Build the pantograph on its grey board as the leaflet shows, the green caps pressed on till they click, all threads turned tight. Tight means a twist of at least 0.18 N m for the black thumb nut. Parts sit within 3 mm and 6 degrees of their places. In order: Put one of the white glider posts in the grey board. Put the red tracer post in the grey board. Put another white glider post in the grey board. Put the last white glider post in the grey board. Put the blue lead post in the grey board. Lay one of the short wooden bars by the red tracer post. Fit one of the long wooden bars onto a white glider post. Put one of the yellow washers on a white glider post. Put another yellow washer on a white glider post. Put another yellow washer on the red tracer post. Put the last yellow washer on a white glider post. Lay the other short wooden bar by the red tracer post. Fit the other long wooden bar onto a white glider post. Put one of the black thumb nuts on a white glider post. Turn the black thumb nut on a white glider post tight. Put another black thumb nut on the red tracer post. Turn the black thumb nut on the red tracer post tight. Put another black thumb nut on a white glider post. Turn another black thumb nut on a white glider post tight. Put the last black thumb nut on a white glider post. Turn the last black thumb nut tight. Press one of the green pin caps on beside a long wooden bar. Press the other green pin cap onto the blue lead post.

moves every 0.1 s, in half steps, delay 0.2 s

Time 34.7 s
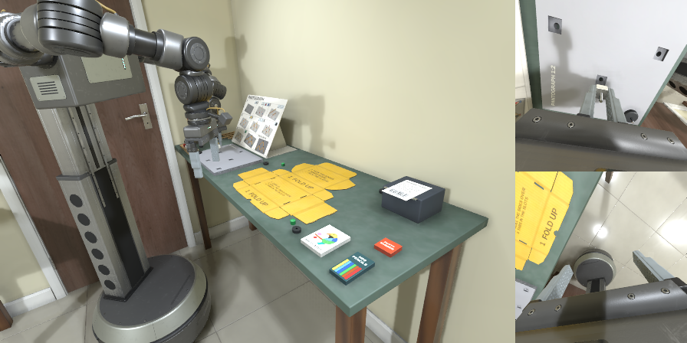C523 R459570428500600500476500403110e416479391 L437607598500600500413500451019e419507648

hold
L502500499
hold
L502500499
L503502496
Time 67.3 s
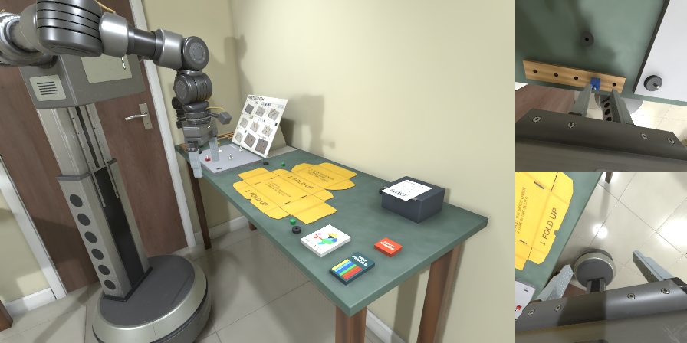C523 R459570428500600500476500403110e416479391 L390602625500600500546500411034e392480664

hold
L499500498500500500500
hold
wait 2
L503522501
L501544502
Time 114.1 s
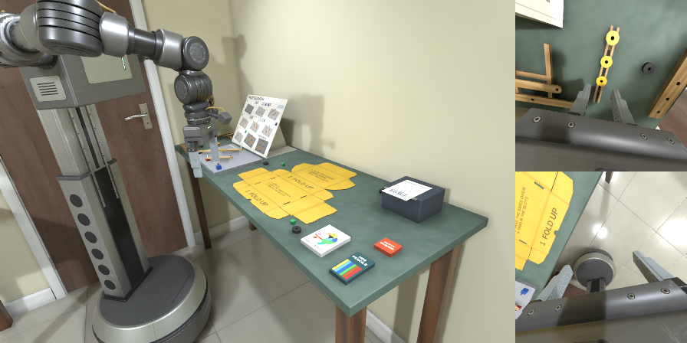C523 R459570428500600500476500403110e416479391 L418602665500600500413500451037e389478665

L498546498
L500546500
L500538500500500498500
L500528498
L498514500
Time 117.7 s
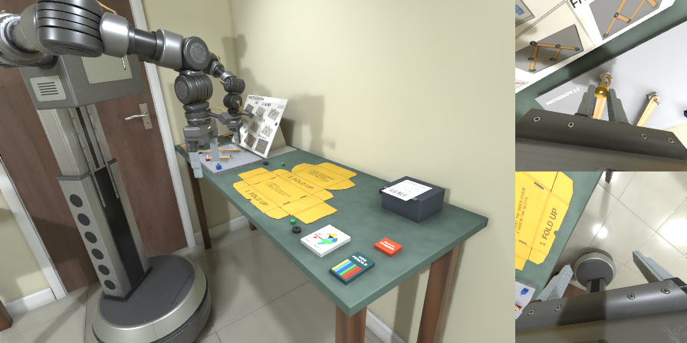C523 R459570428500600500476500403110e416479391 L466603593500600500482500402023e436501636

hold
hold
L502502500
L504504498
L506504498
L506504498
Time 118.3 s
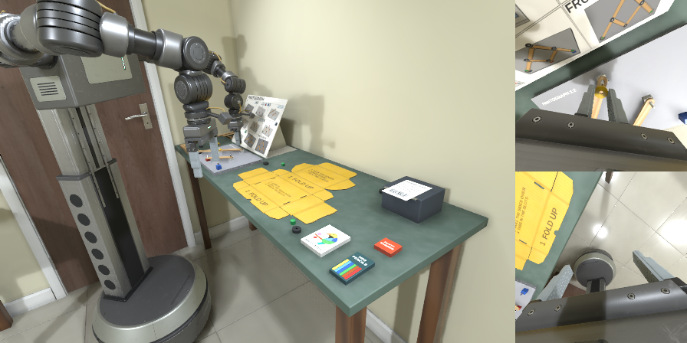C523 R459570428500600500476500403110e416479391 L466603592500600500483500401023e438501634

L506506498
L506506498
L504506498
L502508498
L500510500
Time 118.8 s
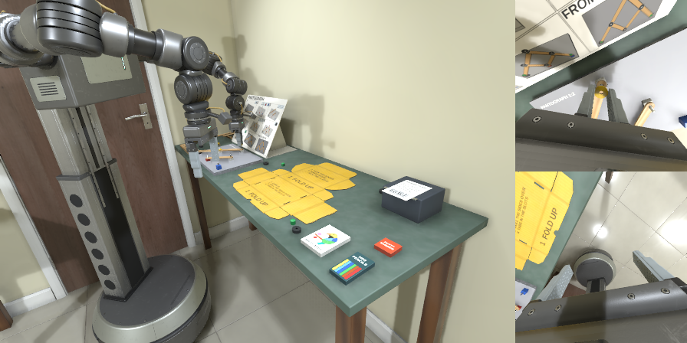C523 R459570428500600500476500403110e416479391 L468605592500600500483500401023e439502633

L500510500
L500508500
L500510500
L500510500
L498510500
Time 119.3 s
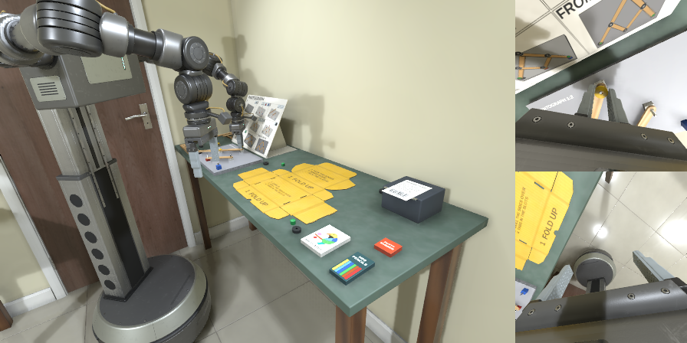C523 R459570428500600500476500403110e416479391 L468607592500600500483500401023e439503632

L500508500
L500510500
hold
L500504500
L500500500
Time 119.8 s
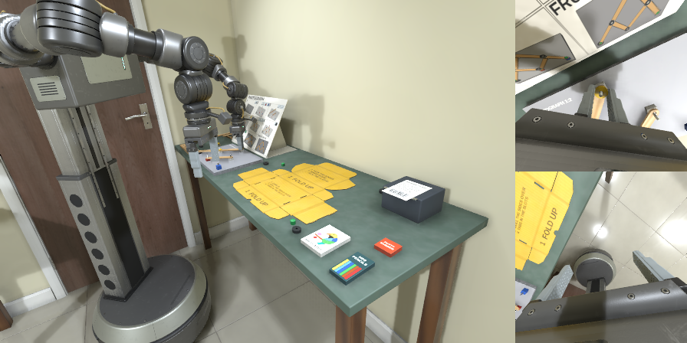C523 R459570428500600500476500403110e416479391 L468610592500600500483500401023e439505632

hold
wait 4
L500500500500500500511
hold
hold
hold
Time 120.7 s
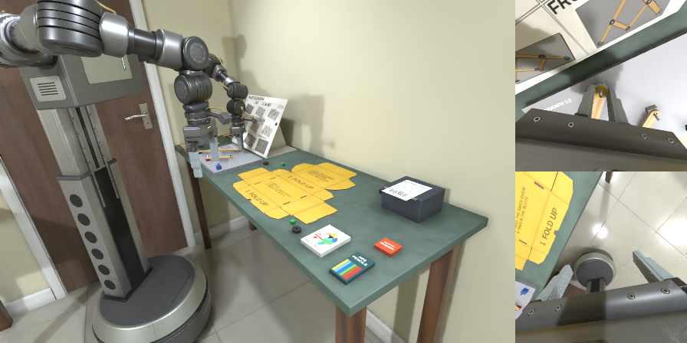C523 R459570428500600500476500403110e416479391 L468610592500600500483500401024e439505632

L500494500
L500472500
L498450504
L489442513500502500500
L478450529500506500503
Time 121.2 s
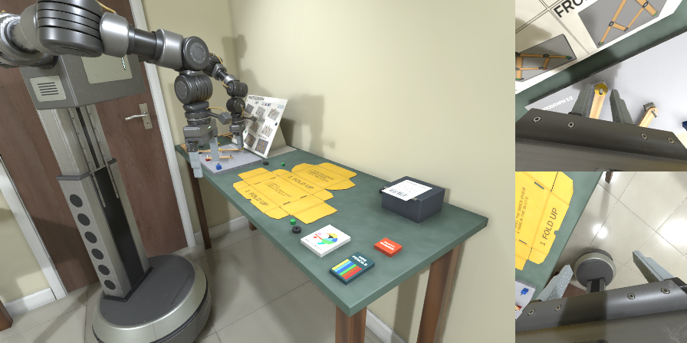C523 R459570428500600500476500403110e416479391 L468605592500600500483500401034e438502633

L465470548500518500500
L454492564500530500500
L443506579500536500500
L437508587500536500500
L433508592500538502500
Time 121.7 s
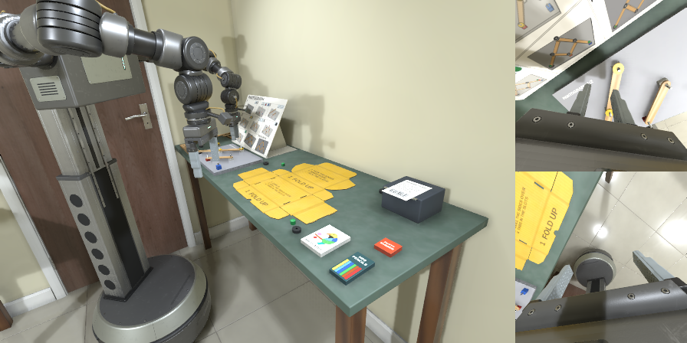C523 R459570428500600500476500403110e416479391 L459598605501600500465500406037e427495646

L435506592500538500500
L435506592498538500500
L433508592500538500500
L435508592500538500500
L435508590500536500500
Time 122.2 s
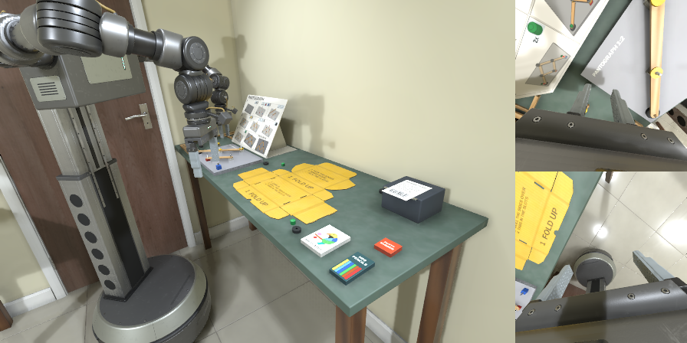C523 R459570428500600500476500403110e416479391 L441600630500600500435500424037e407488659

L437506589500536500500
L443506579500532500500
L457504560500526500500
L470502542500518500500
L482502527500510500500
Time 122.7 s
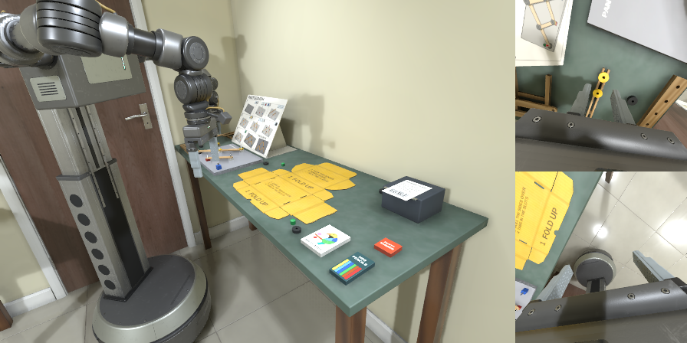C523 R459570428500600500476500403110e416479391 L426602651500600500415500447037e393481664

L491502514500506500500
L496500506
hold
hold
L500502500
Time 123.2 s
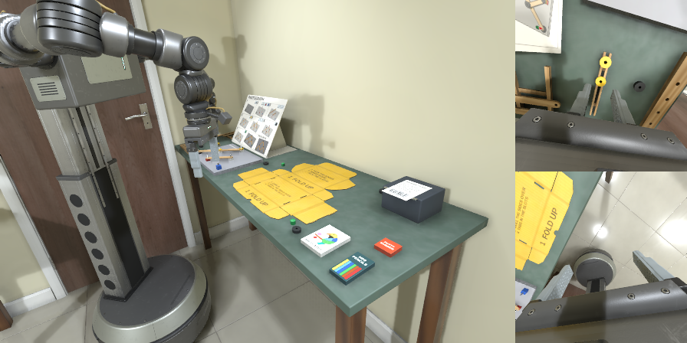C523 R459570428500600500476500403110e416479391 L423602655500600500413500451037e392480664

L500518500
L500536500
L500546500
L500548500
L500540500
L500528500
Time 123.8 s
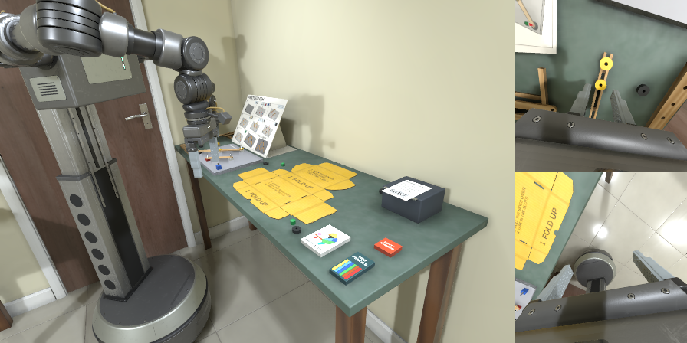C523 R459570428500600500476500403110e416479391 L423610655500600500413500451037e397485663

L500514500
hold
hold
L500498500500500500463
hold
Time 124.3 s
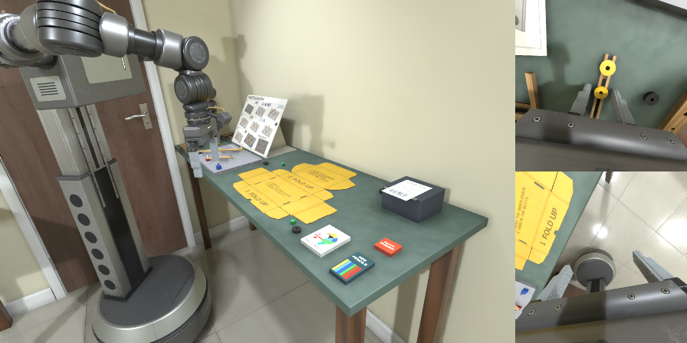C523 R459570428500600500476500403110e416479391 L423615655500600500413500451037e399488662

hold
hold
hold
hold
L500476500
L500448498
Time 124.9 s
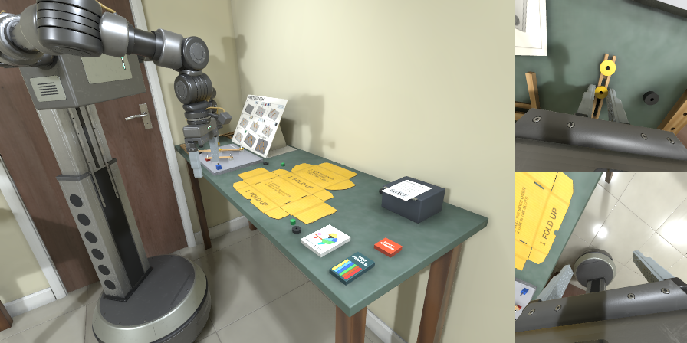C523 R459570428500600500476500403110e416479391 L423615655500600500413500451023e399488662

L499426488
L497422476
L500442460500490500500
L501470442500478500500
L503494418500472502500
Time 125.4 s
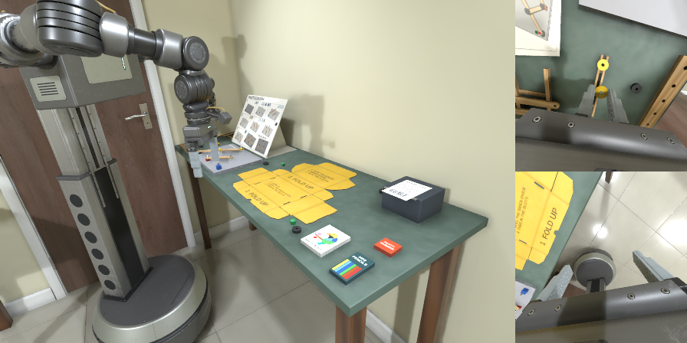C523 R458570428500600500476500403110e416479391 L423599651501600500414501449023e390478665

L504504398500468502500
L504508386500466500500
L503508384500466500500
L500508386500466500500e570546472
L500508386500466500500e582544463
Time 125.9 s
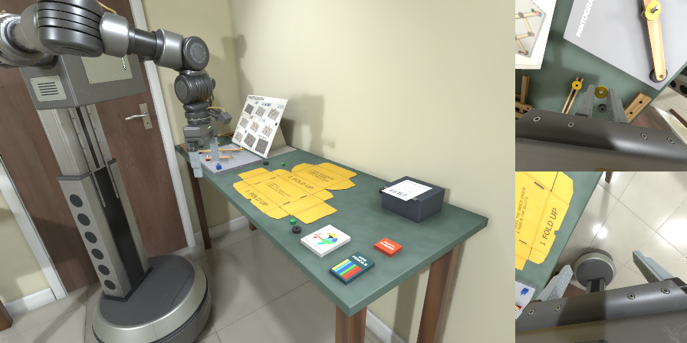C523 R459570428500600500476500403110e416479391 L424599625500600500432500426023e400486662

L505506384498466500500e585550453
L502508386500464500500e589558441
L503508384500464500500e594560429
L502508386500466500500e597556413
L502508392500468502500
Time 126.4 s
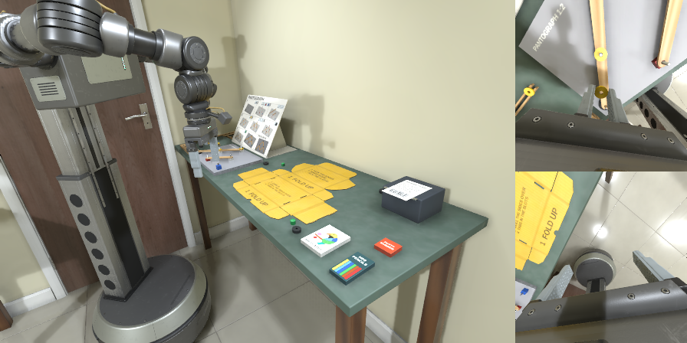C523 R459570428500600500476500403110e416479391 L425601594501600500458500409023e423500648

L502506402500470500500
L500504426500476500500
L499504450500484500500
L500502470500490500500
L499500482500494500500
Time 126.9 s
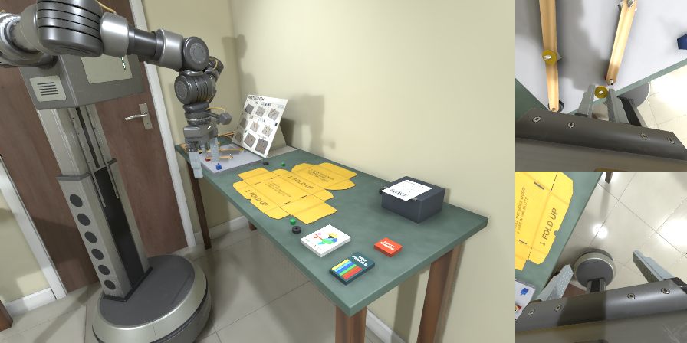C523 R459570428500600500476500403110e416479391 L425603572500600500480500402023e441510626

L500500492500496500500
hold
hold
hold
hold
L502502500
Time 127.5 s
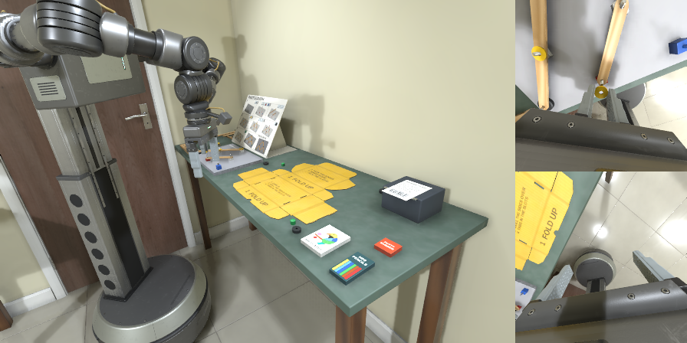C523 R459570428500600500476500403110e416479391 L425603569500600500484500401023e442511623

L506506498
L506506498
L506506498
L508506500
L506506500
L504506500
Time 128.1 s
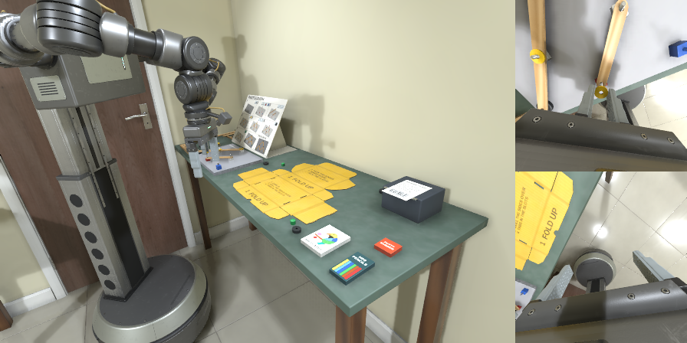C523 R459570428500600500476500403110e416479391 L427604569500600500484500401023e442511623

L502508500
L500510500
L500510500
L500510498
L500508500
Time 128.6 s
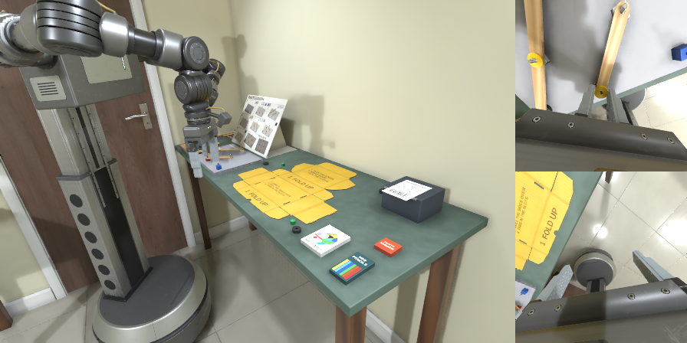C523 R459570428500600500476500403110e416479391 L427607569500600500484500401023e442513624

L500508500
L500510500
L498510500
L500508500
L500506500
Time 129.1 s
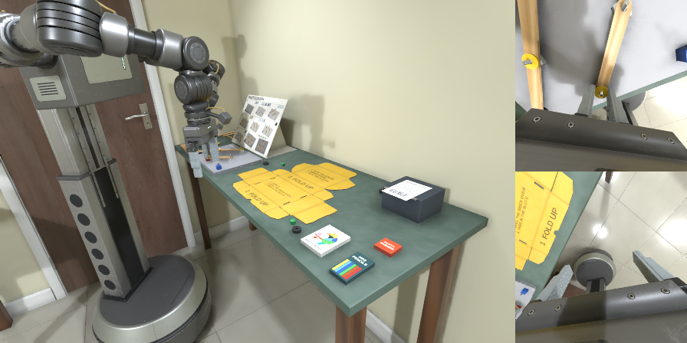C523 R459570428500600500476500403110e416479391 L427609569500600500484500401023e441514624

hold
hold
L500502500500500500511
hold
hold
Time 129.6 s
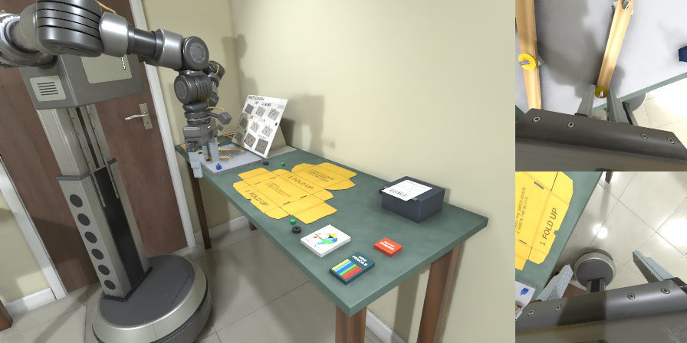C523 R459570428500600500476500403110e416479391 L427610569500600500484500401028e441515624

hold
L500486500
L500462500
L499444510500496500500e514460509
L499440526500486500503
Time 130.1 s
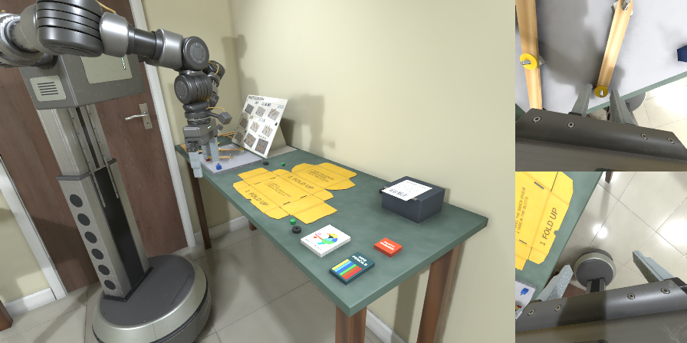C523 R459570428500600500476500403110e416479391 L428607569500600500484500401034e441513624

L499456546500466502500
L500482564500444502500
L500498578500428500500
L501506586500424500500
L501506590500424500500
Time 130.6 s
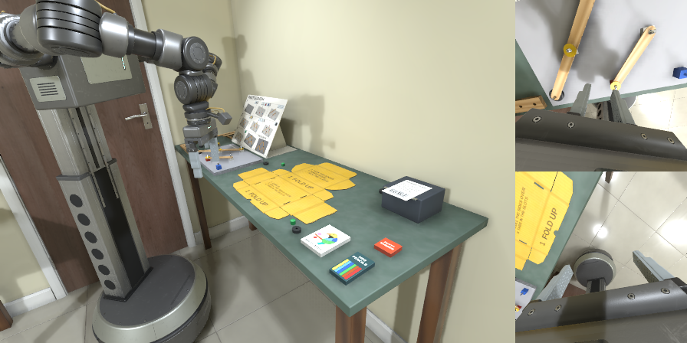C523 R459570428500600500476500403110e416479391 L428598582500600500522500402037e434503638

L501506592500426500500
L501504590500424500500
L501506590500424500500
L501506590500424500500
L501506592500424500500
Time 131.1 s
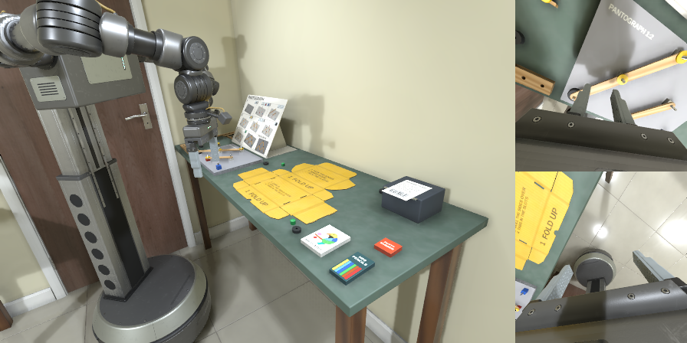C523 R459570428500600500476500403110e416479391 L428600606500600500580500439037e414494655

L501506590500426500500
L501506588500426500500
L501506588502426500500
L501504588502426500500
L501504580500434500500
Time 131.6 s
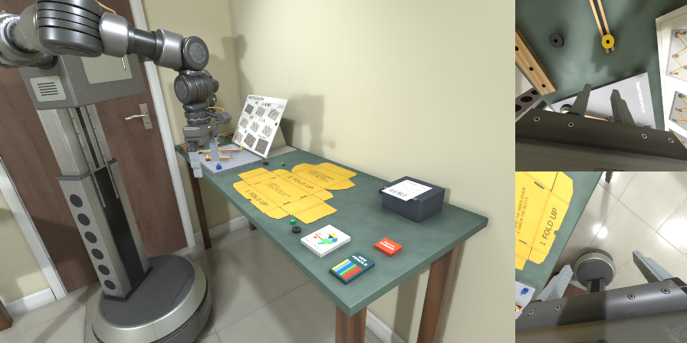C523 R459570428500600500476500403110e416479391 L428601630500600500600500505037e401486661

L500504562500448500500
L500504544500464500500
L501502526500478500500
L499500514500488500500
hold
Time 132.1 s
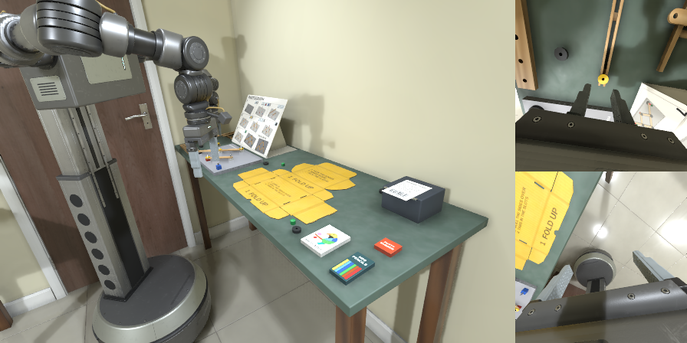C523 R459570428500600500476500403110e416479391 L428602645500600500588501547037e396483663

hold
hold
L500518498
L502538498
L500548498502500500500
L502546498
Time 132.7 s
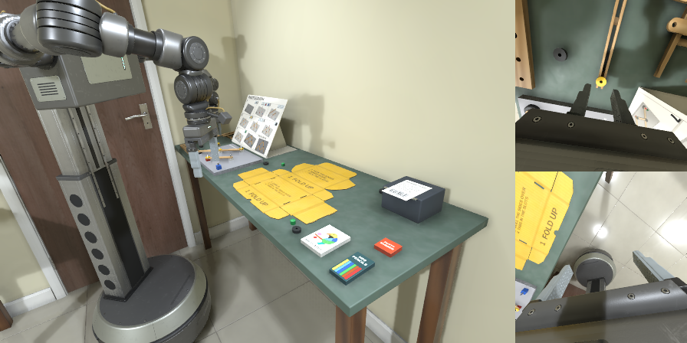C523 R459570428500600500476500403110e416479391 L428605646500600500587501548037e398485662

L500538500
L500528500
L498514500
hold
hold
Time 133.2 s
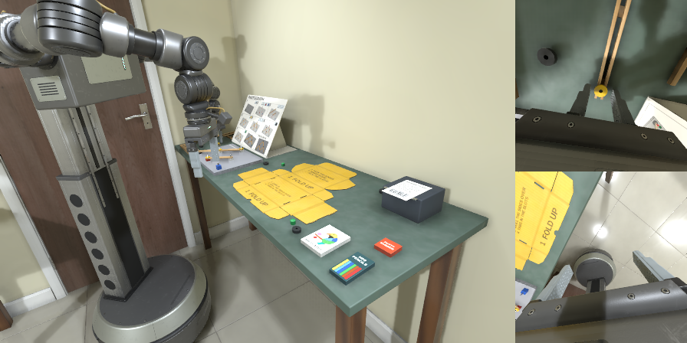C523 R459570428500600500476500403110e416479391 L429615646500600500587500549037e403491660

L500500500500500500463
hold
hold
hold
hold
hold
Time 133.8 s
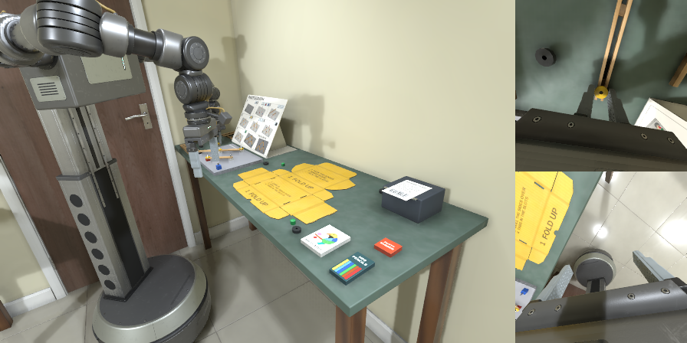C523 R459570428500600500476500403110e416479391 L429615646500600500587500549023e403491660

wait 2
L500474500
L500448498
L505426488
L507422476500498500500
L514442461500488500500
